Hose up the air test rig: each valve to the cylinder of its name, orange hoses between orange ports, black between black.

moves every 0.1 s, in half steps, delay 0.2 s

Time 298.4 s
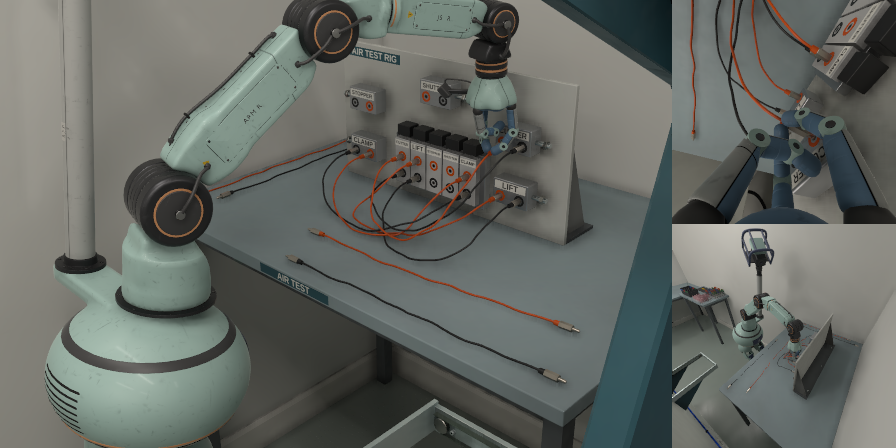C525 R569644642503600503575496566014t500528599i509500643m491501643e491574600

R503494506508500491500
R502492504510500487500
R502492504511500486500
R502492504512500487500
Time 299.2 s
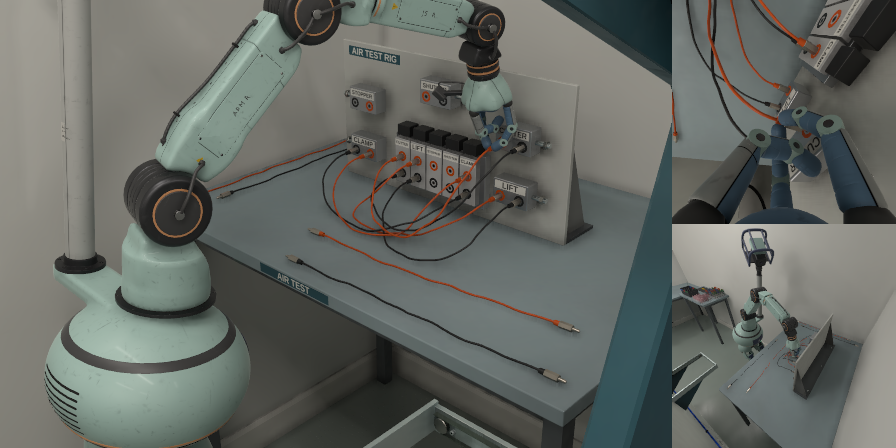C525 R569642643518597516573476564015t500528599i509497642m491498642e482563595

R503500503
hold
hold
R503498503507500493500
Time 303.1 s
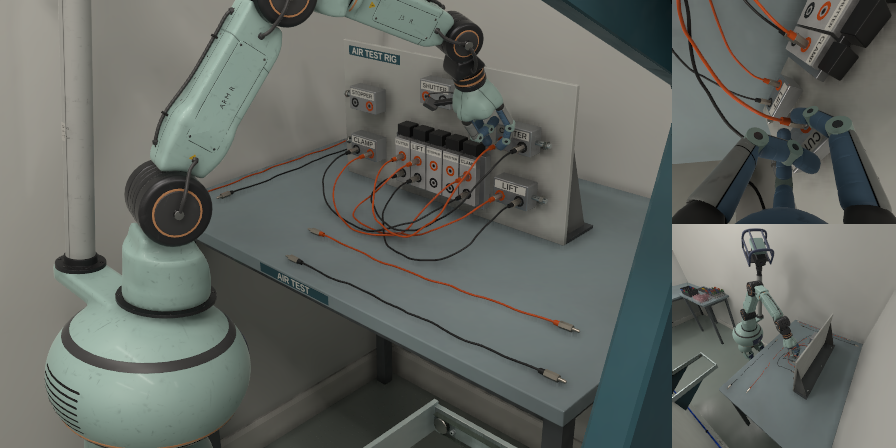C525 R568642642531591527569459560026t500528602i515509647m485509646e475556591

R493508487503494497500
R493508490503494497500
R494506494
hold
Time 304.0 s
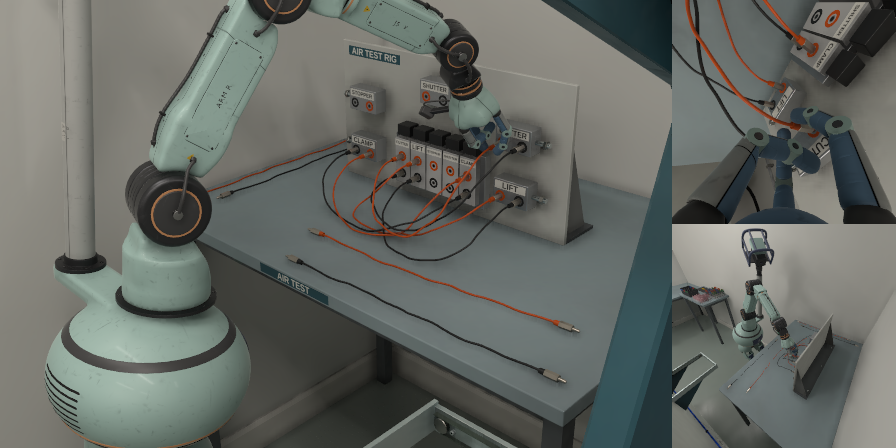C525 R567644640532590530565456562026t500528602i515508647m485509646e473555589

Ri486492491m514492491
Ri486494490m514493490
Ri485495490
Rt500500498i486496491
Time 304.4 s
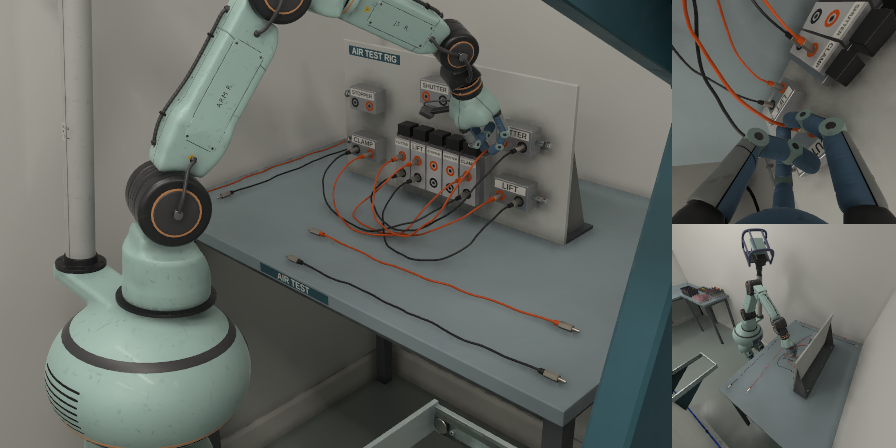C525 R567644640532590530565456562014t500528602i508502643m492503643e473555589

Rm513495492
Rt500499498
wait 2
R499496501
R503492506
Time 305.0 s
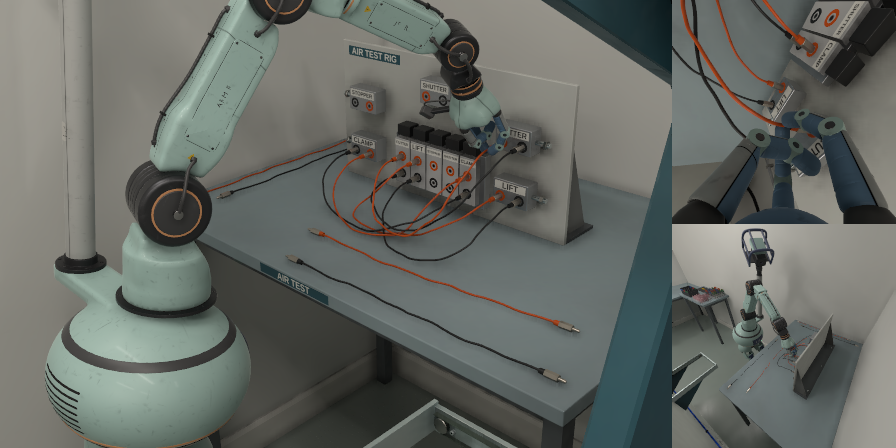C525 R567644640532590530565456562013t500527600i507501643m492502643e473555589

R507494510
R512498511t500501502
R513500512i487500493m512499494
R516500515t500500499i487502494
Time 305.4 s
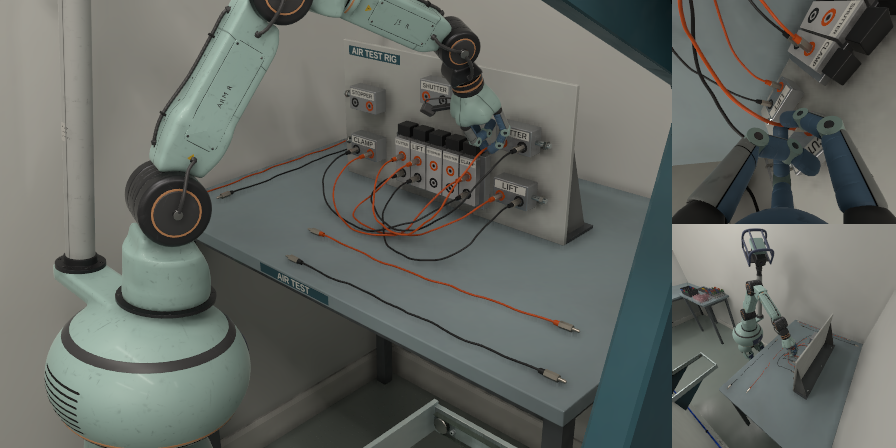C525 R568643642531590530565456562013t500527600i507497641m493498641e474556590

R517500517i488504496m511503497
R519502518i489507497m509505498
R522502521i490509498m508508499
R523502522
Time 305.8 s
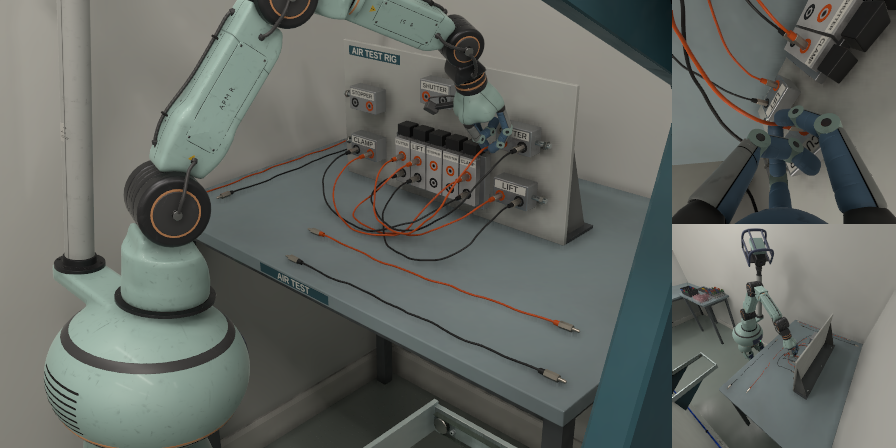C525 R569643643531590530565457562018t500528600i508491639m493491639e476557591

R522502518
hold
R514502514
hold
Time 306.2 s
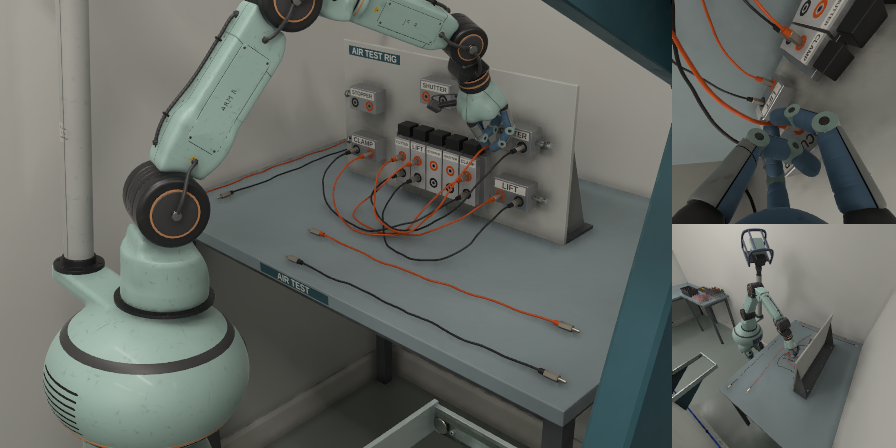C525 R571643645531590530565457563022t500527599i507487637m492488637e478559592

hold
R503500503
R491500495
R488500492
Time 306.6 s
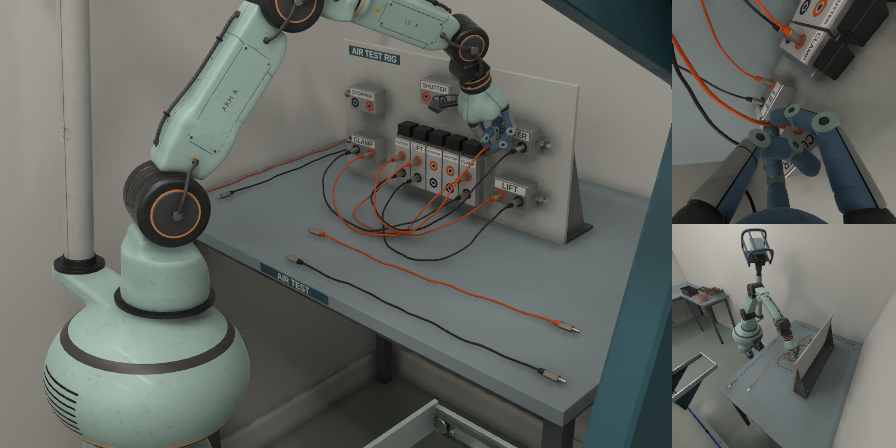C525 R571643645531590530565457563021t500527599i507488637m492488637e477558591

R490500490
R490500490i489504496m510503497
R491498492t500500501i488502494m511500495
Ri487499492m512498493
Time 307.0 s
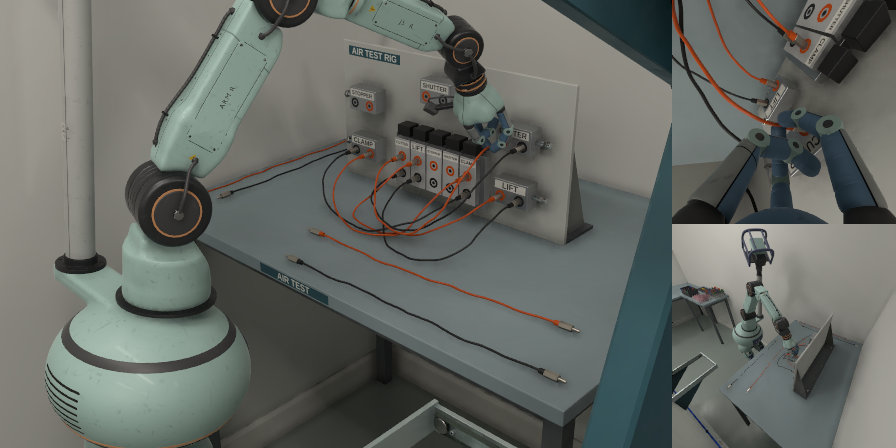C525 R568643642532590531565456562012t500527599i507499642m492500642e474556590

Rt500501502i489498494m509499496
Rt500501502i488497492
Ri487496492
Rt500500498i505503500m492504500
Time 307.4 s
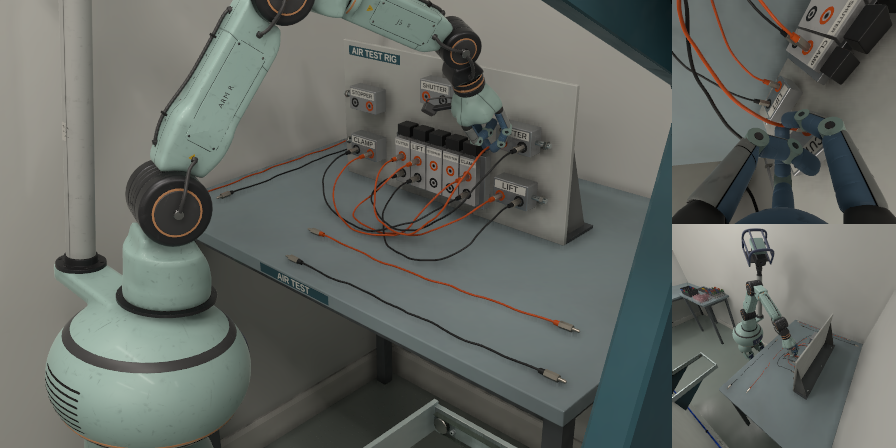C525 R568643642532590530565456562013t500528601i507501643m492502643e474555590

Ri507504499m493504499
Rt500499498
Ri509505501m492505501
Ri505504503m496503503
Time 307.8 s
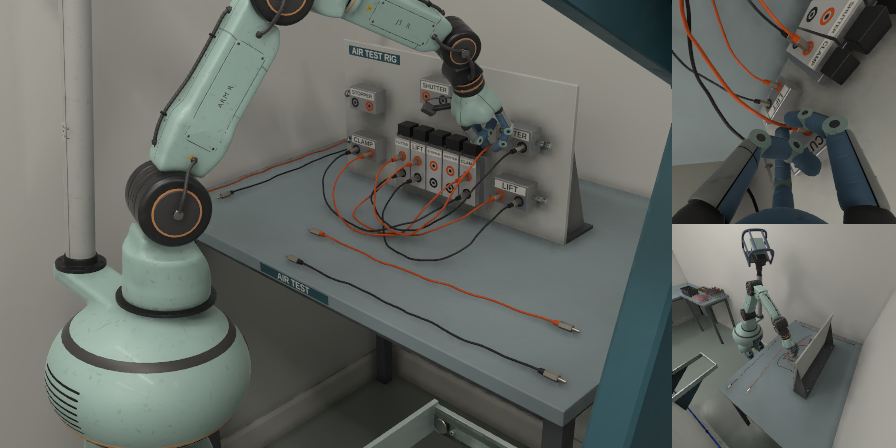C525 R567643642532590530565456562021t500528600i512504642m486505642e474555589

Rt500500501i501503503m500502503
Rm503500502
Rt500501502i498500502m502500502
Rt500501502m501500502
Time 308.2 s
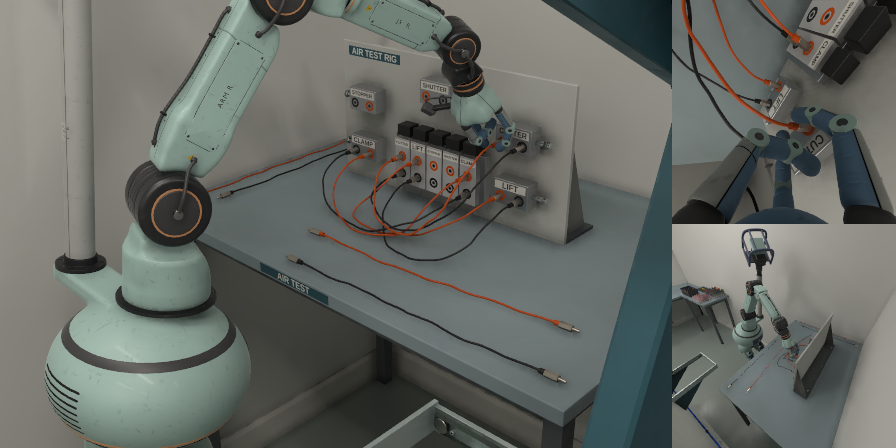C525 R568643642532590530565456562027t500528600i516509645m484508645e474555589

hold
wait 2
R497486497
R493470493
R484456488
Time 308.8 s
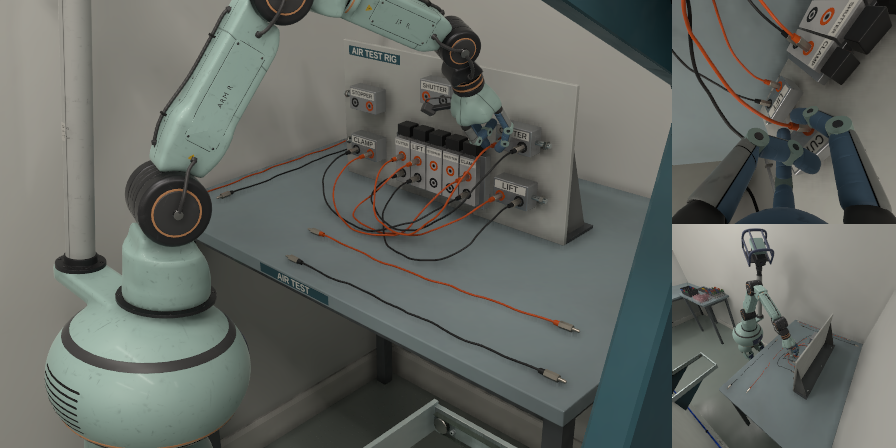C525 R567643642531590530565456562026t500529602i515508646m485508647e473555589

R474450481500498500500
R454450473499492501500
R438456466497486503500
R427472463494476506500
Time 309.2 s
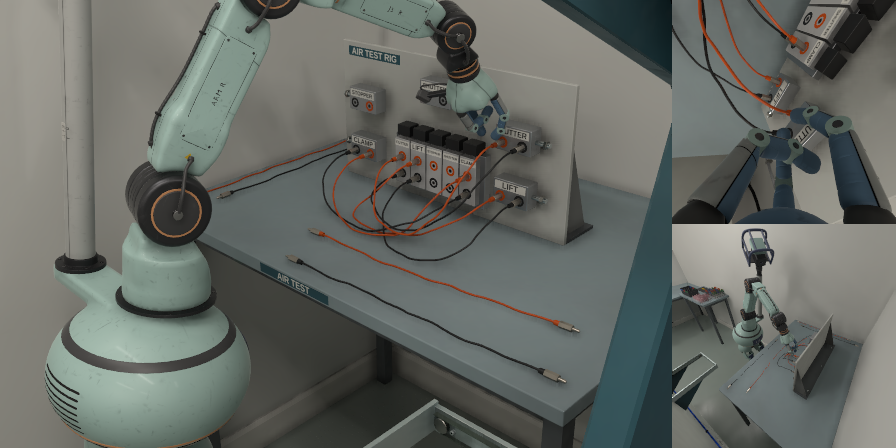C525 R563633638531590531564456563026t500529602i515508646m485508647e466550585

R423486468493468507500
R426498473492464506500
R430504478492464506500
R432508482492464506500
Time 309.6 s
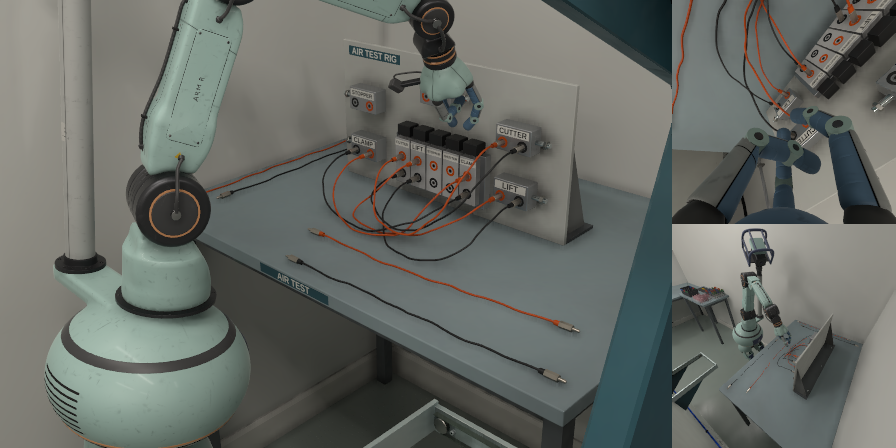C525 R547627631522592533552460576026t500529602i515508646m485508647e454544580

R436510486490466504500
R440512487490466504500
R442514489490464504500
R442516491490464504500
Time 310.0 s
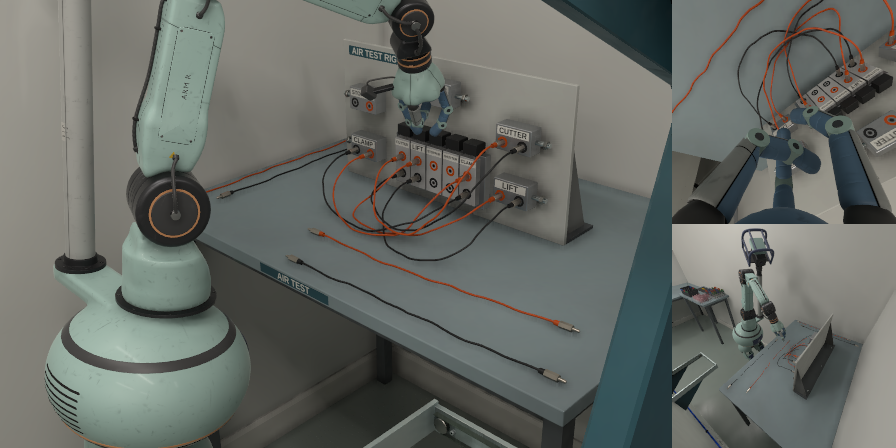C525 R532629627511594531530467590026t500529602i515508646m485508647e447542578

R443516493492464503500
R443518493490464502500
R445520494492466500500
R446522496492466500500
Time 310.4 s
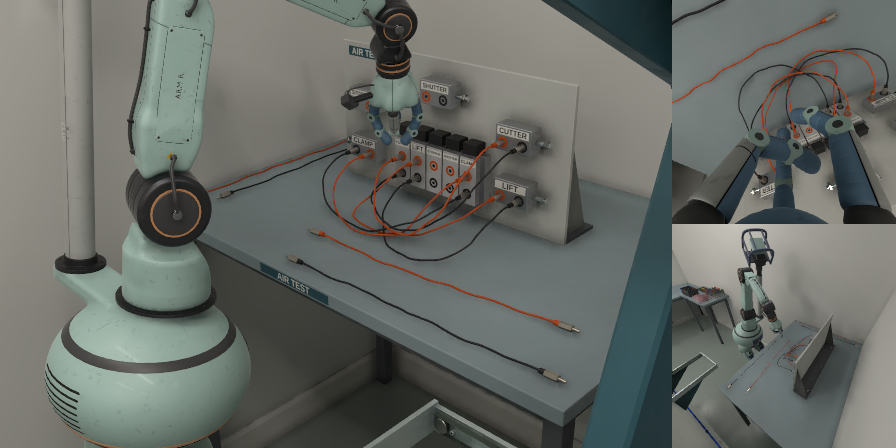C525 R518633624501597526504474596026t500529602i515508646m485508647e443541576

R446522496490466499500
R446524498490466499500
R445526500490466499500
R443530498490464499500
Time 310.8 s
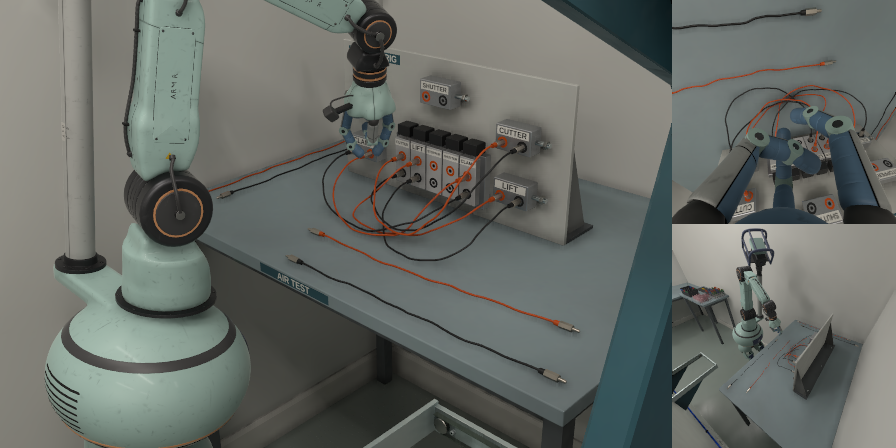C525 R506638623497598519478481596026t500529602i515508646m485508647e438540574

R443534498491464497500
R445538500493466496500
R442544500493466496500
R443552501493466496500
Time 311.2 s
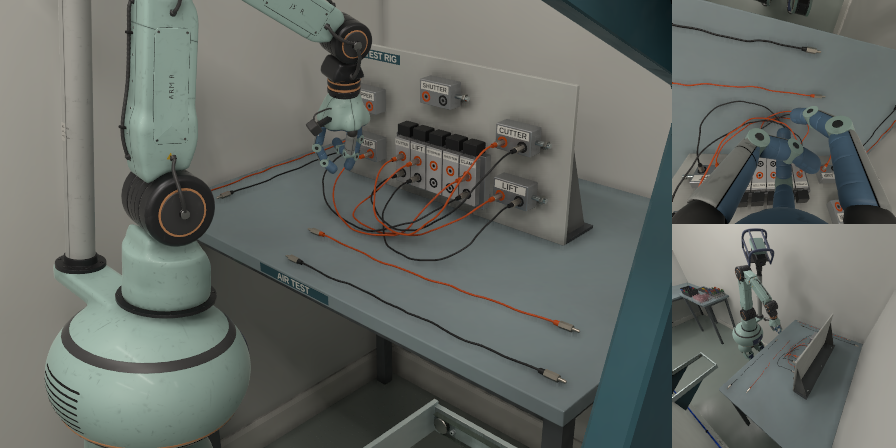C525 R493645622495599511453488587026t500529602i515508646m485508647e435539572

R446562501493466496500
R453568502494470497500
R465566502497478497500
R475560501499488499500
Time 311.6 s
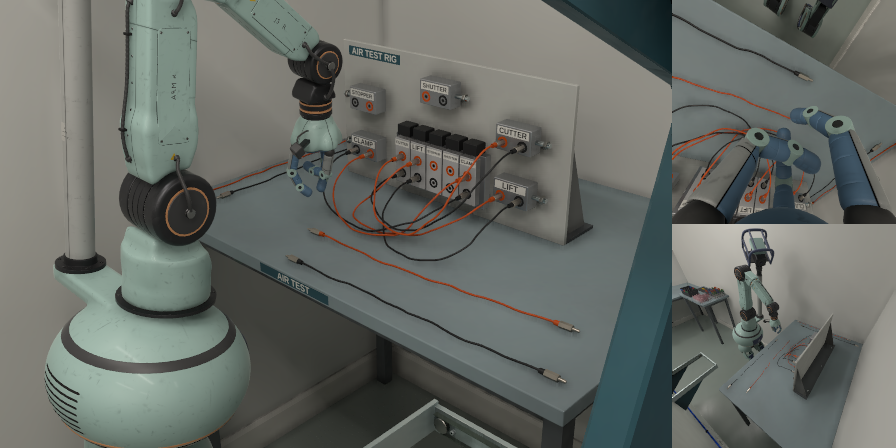C525 R481658622497600504432495573026t500529602i515508646m485508647e437540573

R486550500
R493542499500500500500
R497530500
R500516500
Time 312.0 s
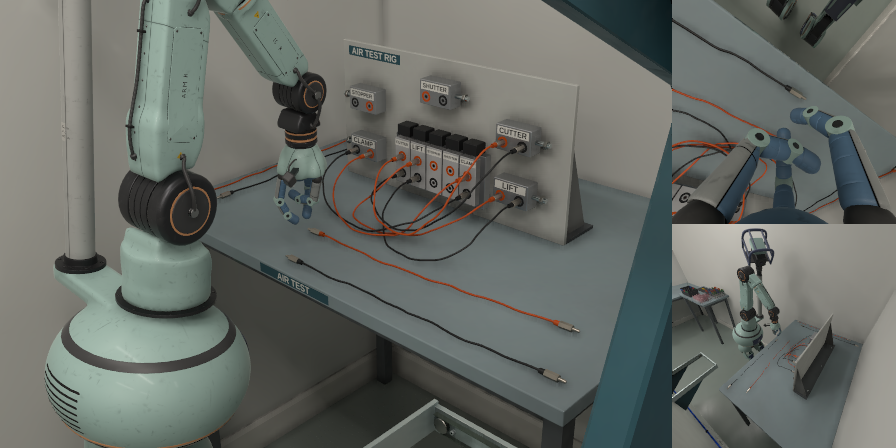C525 R476670622497600502426496567026t500529602i515508646m485508647e443541579

hold
R500500500
hold
R500502500
